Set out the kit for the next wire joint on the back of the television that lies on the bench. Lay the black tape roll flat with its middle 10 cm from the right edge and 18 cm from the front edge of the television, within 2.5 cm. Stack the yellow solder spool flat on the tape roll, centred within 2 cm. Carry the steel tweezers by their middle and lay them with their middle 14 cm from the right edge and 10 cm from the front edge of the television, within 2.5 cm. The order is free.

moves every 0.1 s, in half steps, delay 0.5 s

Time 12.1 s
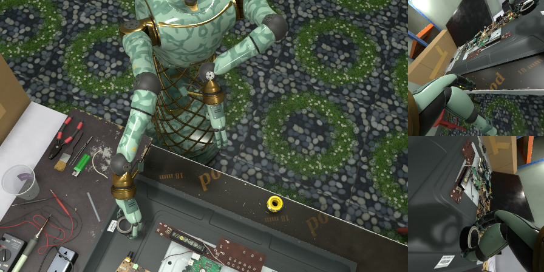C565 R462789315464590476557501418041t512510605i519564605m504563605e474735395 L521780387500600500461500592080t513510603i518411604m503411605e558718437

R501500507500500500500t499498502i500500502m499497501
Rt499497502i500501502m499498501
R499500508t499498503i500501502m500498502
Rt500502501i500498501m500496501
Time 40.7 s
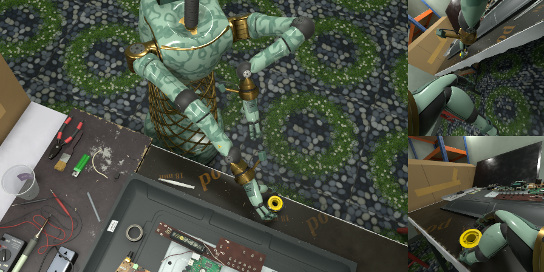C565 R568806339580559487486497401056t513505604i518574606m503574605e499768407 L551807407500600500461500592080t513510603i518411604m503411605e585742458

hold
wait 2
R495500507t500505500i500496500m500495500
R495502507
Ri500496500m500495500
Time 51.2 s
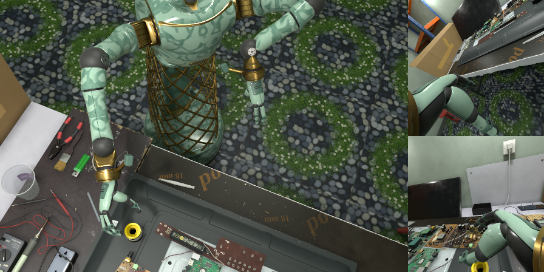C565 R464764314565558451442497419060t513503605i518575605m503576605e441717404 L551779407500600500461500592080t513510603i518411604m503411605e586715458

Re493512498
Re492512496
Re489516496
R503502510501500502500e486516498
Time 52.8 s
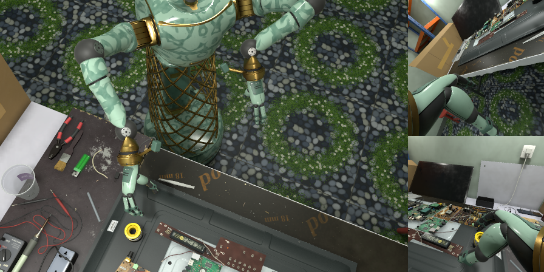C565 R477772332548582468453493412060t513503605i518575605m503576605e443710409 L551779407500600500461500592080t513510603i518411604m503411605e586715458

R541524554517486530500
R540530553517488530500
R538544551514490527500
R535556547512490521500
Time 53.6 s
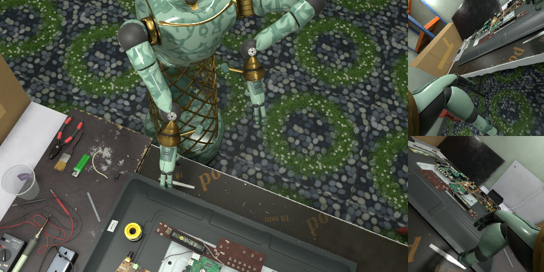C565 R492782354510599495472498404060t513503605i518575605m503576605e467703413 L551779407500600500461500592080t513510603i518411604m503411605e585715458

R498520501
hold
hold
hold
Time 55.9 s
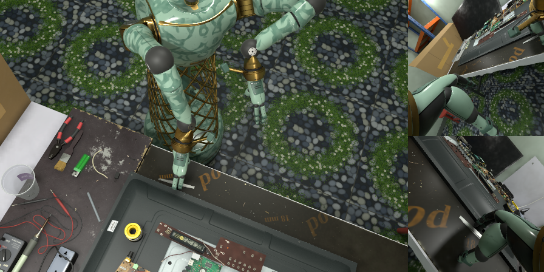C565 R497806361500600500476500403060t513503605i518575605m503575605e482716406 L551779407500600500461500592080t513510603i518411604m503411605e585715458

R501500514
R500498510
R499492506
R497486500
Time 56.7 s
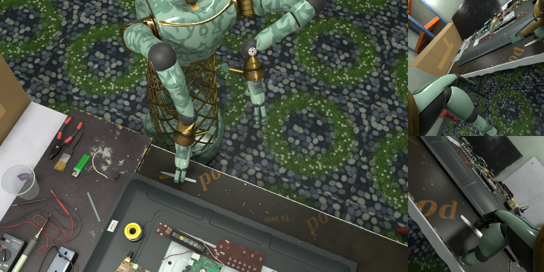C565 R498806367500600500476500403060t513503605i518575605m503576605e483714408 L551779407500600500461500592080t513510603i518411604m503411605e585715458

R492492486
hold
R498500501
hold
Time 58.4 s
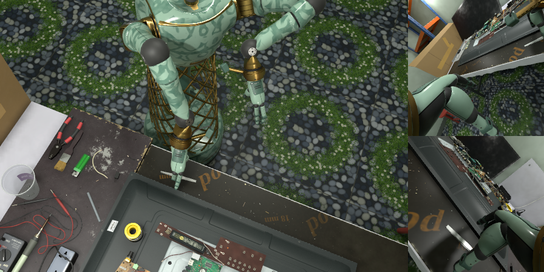C565 R496800361500600500476500403059t513490603i514587605m505537566e479711408 L551779407500600500461500592080t513510603i518411604m503411605e585715458

R497502502t500513488i500484487
R497504502t500511488i500489488
R497504502t500511491i500491494
R497504502t501511496i501490499
R497504502t501509498i502488499
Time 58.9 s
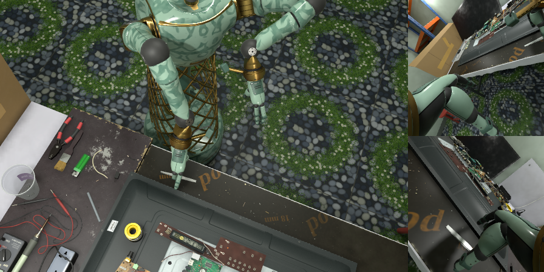C565 R496800361500600500476500403054t513494604i513585604m505536563e479711408 L551779407500600500461500592080t513510603i518411604m503411605e585715458

R497504502499502498500t501510500i501495500
R497504500t500506500i500497500
R497506500t499498499i500499499m500500499
R497506502t499495500i500498500
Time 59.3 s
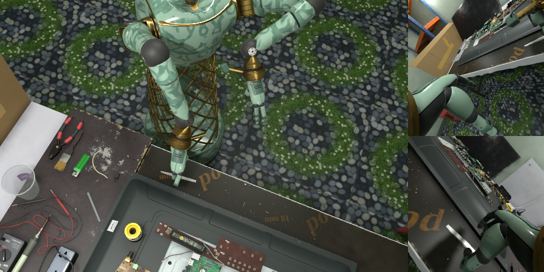C565 R495800361500600500476500403029t513510592i513568592m505536563e479711408 L551779407500600500461500592080t513510603i518411604m503411605e585715458

R498506504t501500500i500498500
R500506503t501503500
R500506503m500500501
R497506502t500501499i501498499
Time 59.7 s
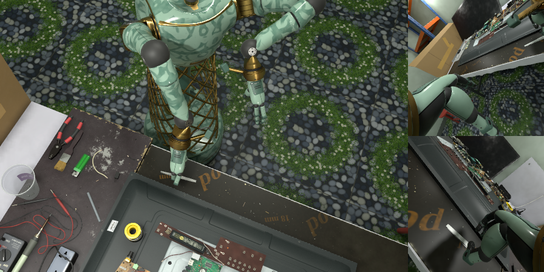C565 R495801361500600500475500403014t514521591i514558592m505536563e479712408 L551779407500600500461500592080t513510603i518411604m503411605e585715458

R497506502t500504499i501494498m500500499
R498506501t500501500i500499500m500501500
R500506503t500503499i500497499m500500499
R500508503t500500501i499503501m500500501
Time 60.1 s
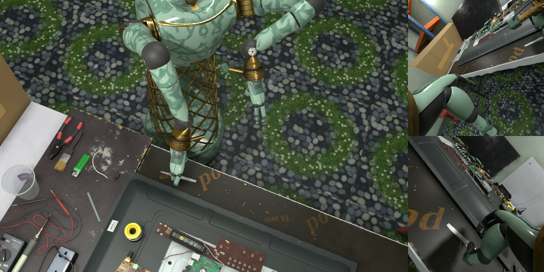C565 R495803361500600500475500403013t514520591i514556592m505536562e480713407 L551779407500600500461500592080t513510603i518411604m503411605e585715458

R498508504
Rt500499501
R497502502
hold
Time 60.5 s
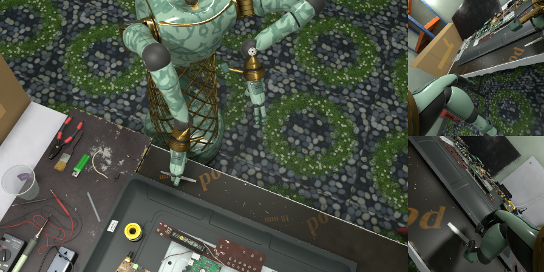C565 R495804361500600500475500403009t514523590i515553590m505536562e480714406 L551779407500600500461500592080t513510603i518411604m503411605e585715458

hold
R498512501
R498522501
R498524501
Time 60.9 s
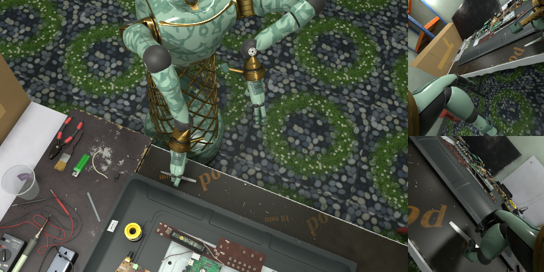C565 R495805361500600500475500403010t514523591i514555591m505536562e480715406 L551779407500600500461500592080t513510603i518411604m503411605e585715458

R498518501
hold
R498502504
hold
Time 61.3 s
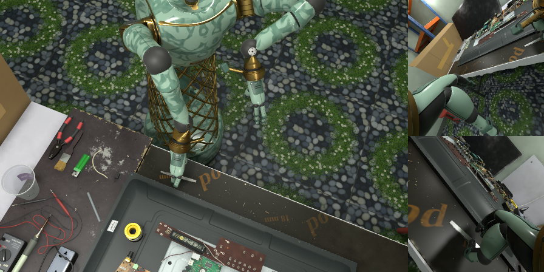C565 R495807361500600500475500403010t514523591i514556591m505536562e480716405 L551779407500600500461500592080t513510603i518411604m503411605e585715458

hold
hold
R498502501
hold
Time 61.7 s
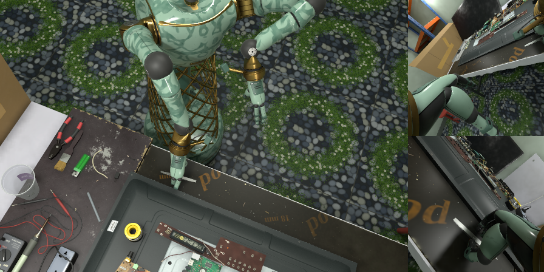C565 R495810361500600500475500403010t514523591i514556591m505536562e481718404 L551779407500600500461500592080t513510603i518411604m503411605e585715458

R497502502
hold
R498502504
hold
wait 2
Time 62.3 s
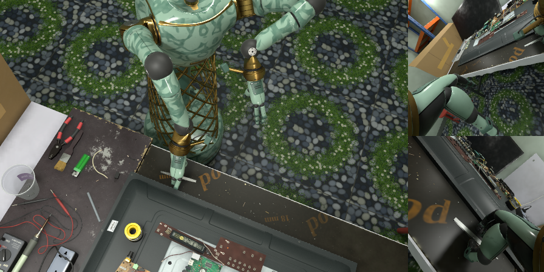C565 R495810361500600500475500403010t514523591i514556591m505536562e481719404 L551779407500600500461500592080t513510603i518411604m503411605e585715458

R498502501
hold
hold
Ri500500501
hold
hold
Rt500505500i500495501
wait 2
Ri500495500
Ri500495500
Rt500498500i501495500
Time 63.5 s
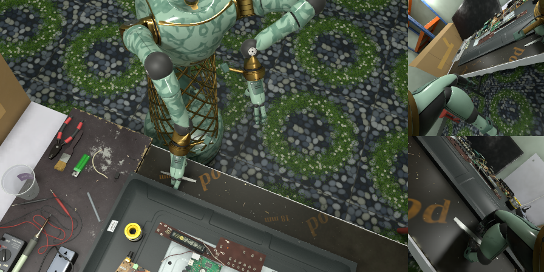C565 R495810361500600500475500403010t514523591i515555591m505536562e481719403 L551779407500600500461500592080t513510603i518411604m503411605e585715458

R498500504t500496500i500495500
Rt500500499i500499500
R500502503t500503499i500499499m500500498
Rt501506498i501498498m500500497
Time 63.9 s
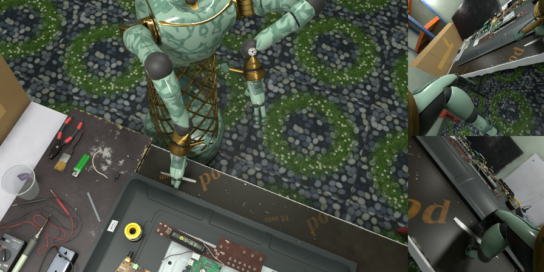C565 R495810360500600500475500403003t514528591i515550592m505536562e481719403 L551779407500600500461500592080t513510603i518411604m503411605e585715458

hold
Rm500500497
Ri500497499m500500497
R497502502
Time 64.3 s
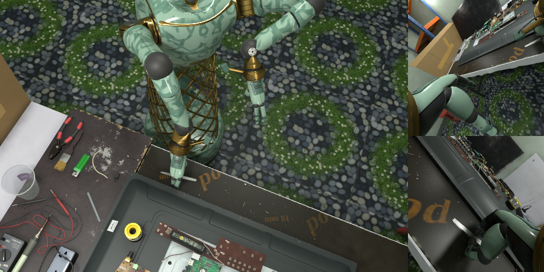C565 R495810361500600500475500403002t514526590i516546591m505536562e481719404 L551779407500600500461500592080t513510603i518411604m503411605e585715458

Rm500500497
hold
hold
Rm500501498
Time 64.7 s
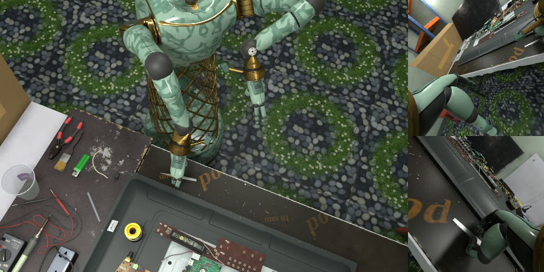C565 R495811361500600500475500403000t515528590i516545590m505536559e481719403 L551779407500600500461500592080t513510603i518411604m503411605e585715458

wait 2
R497494502
R497486502
R498482501
R498480501
R500476503
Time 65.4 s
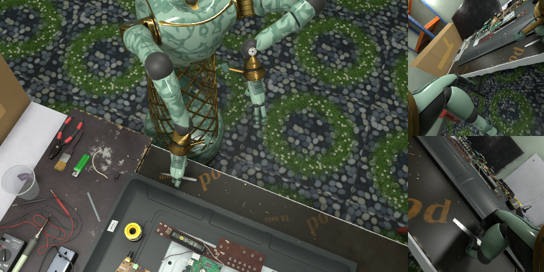C565 R495811361500600500475500403000t515528590i516545590m505537554e481719403 L551779407500600500461500592080t513510603i518411604m503411605e585715458

R500470503
R498462504
R498458504
R500472503
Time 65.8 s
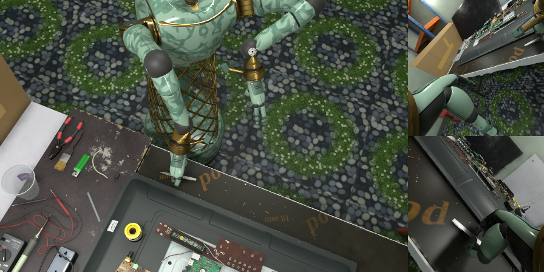C565 R495808361500600500475500403000t515529590i516545591m505538554e481717405 L551779407500600500461500592080t513510603i518411604m503411605e585715458

Rt500504499
hold
hold
R497500502
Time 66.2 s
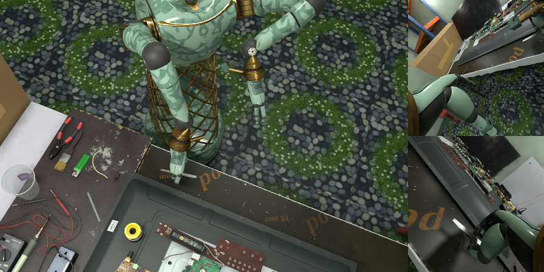C565 R495801361500600500475500403000t515529590i516545591m505538554e479712407 L551779407500600500461500592080t513510603i518411604m503411605e585715458

R494498499
R488484482
R479472461
R470468437
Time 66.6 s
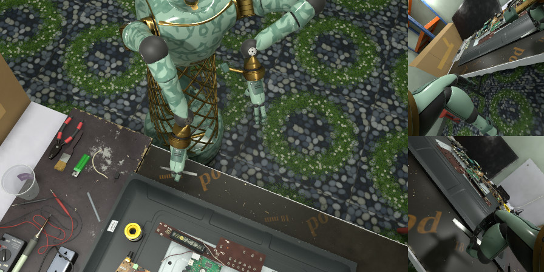C565 R495798361500600500475500403000t515529590i516545591m505538554e478710409 L551779407500600500461500592080t513510603i518411604m503411605e585715458

R462472420498500501500
R458484416
R461494419
R467508429498500501500
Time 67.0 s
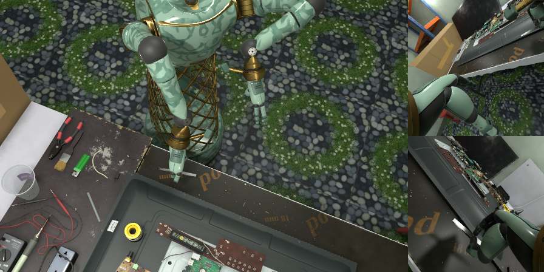C565 R494796359500600500475500403000t515530590i516545591m505538554e477709409 L551779407500600500461500592080t513510603i518411604m503411605e585715458

R473520444
R484532467
R492536486
R499530498
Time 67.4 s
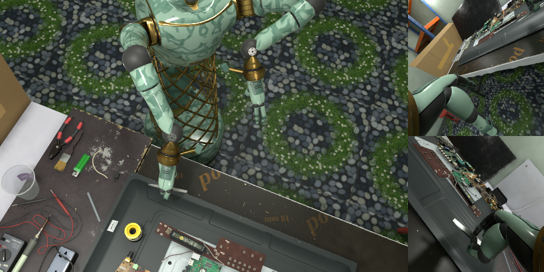C565 R487791342500600500475500403000t515530590i516545591m505538554e467714403 L551779407500600500461500592080t513510603i518411604m503411605e585715458

R500520503
R501510504
hold
hold
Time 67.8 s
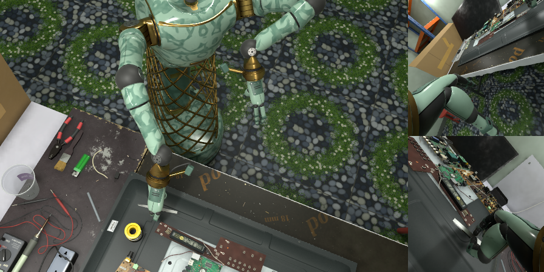C565 R481796329500600501475500403000t515530590i516545591m505538554e463726396 L551779407500600500461500592080t513510603i518411604m503411605e585715458

hold
hold
hold
R501500507
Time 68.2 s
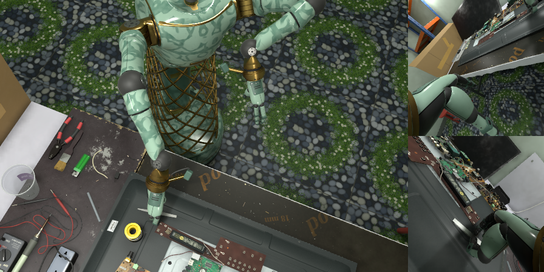C565 R481800329500600500475500403000t514530590i516545591m505538554e464728395 L551779407500600500461500592080t513510603i518411604m503411605e585715458

hold
R501500504
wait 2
Rt500501499i500498499
Rt501500500i500499500
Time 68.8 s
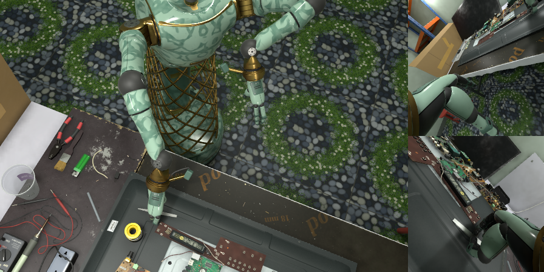C565 R481800329500600500475500403000t514530590i516545591m505538554e464728395 L551779407500600500461500592080t513510603i518411604m503411605e585715458

Rt500498500i500502500
Rt500497500i500503500
Rt500495500i499505500
Rt500491501i499510500m500500502
Rt499491501i498510500m500499505
Rt500496500m500500505
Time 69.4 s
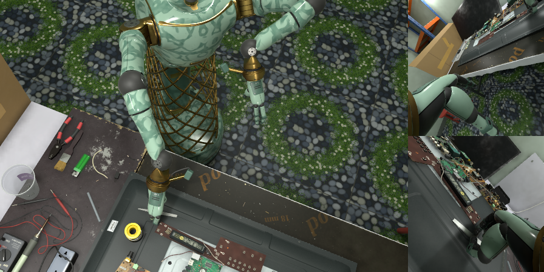C565 R481800329500600500475500403000t514529590i516545591m505538554e464728395 L551779407500600500461500592080t513510603i518411604m503411605e585715458

Rt500499500m500500505
Ri500502500m500500504
R499492506
R499480506
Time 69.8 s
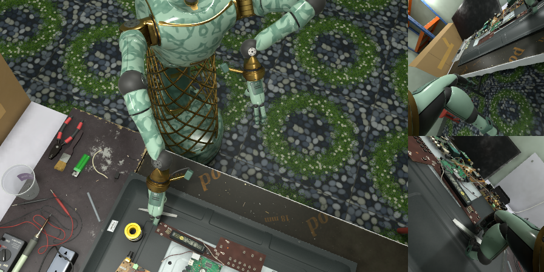C565 R481800329500600500475500403006t514525590i515550591m505537554e464728395 L551779407500600500461500592080t513510603i518411604m503411605e585715458

R499464506m500500501
R501448507
R502432519
R503422533
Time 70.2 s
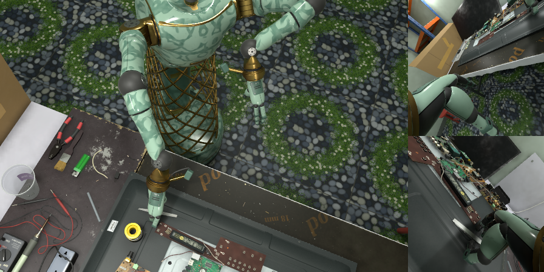C565 R481800329500600500475500403014t514520590i514558591m505537560e464728395 L551779407500600500461500592080t513510603i518411604m503411605e585715458

R505424547e491444533
R505436555e493446536
R506450552
R505462545
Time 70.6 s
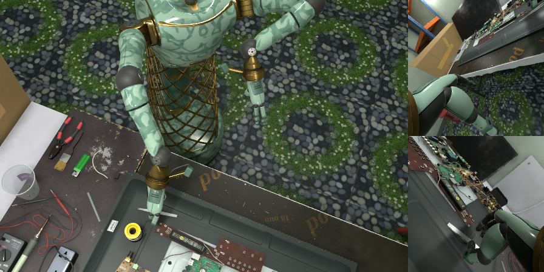C565 R481793329500600500475500403014t514520590i514558591m505537562e462723397 L551779407500600500461500592080t513510603i518411604m503411605e585715458

R504474530
R501490514
R499498506
hold
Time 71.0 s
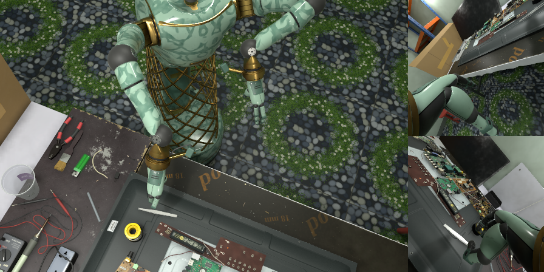C565 R482777338500600499475499403014t514520590i514558591m505537562e459710405 L551779407500600500461500592080t513510603i518411604m503411605e585715458

R500500503
hold
hold
hold
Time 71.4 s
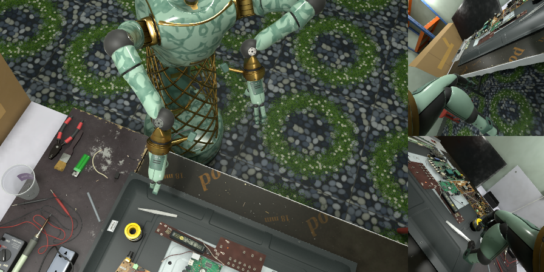C565 R482771344500600499475499403014t514520590i514558591m505537562e458705409 L551779407500600500461500592080t513510603i518411604m503411605e585715458

hold
hold
hold
hold
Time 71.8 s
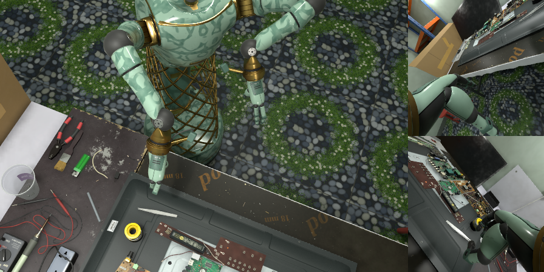C565 R482771344500600500475500403014t514520590i514558591m505537562e457705409 L551779407500600500461500592080t513510603i518411604m503411605e585715458

hold
hold
hold
hold
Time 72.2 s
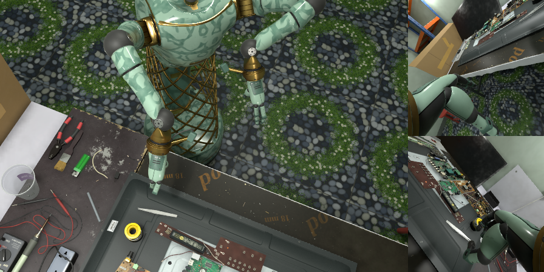C565 R482771344500600500475500403014t514520590i514558591m505537562e457705409 L551779407500600500461500592080t513510603i518411604m503411605e585715458

done
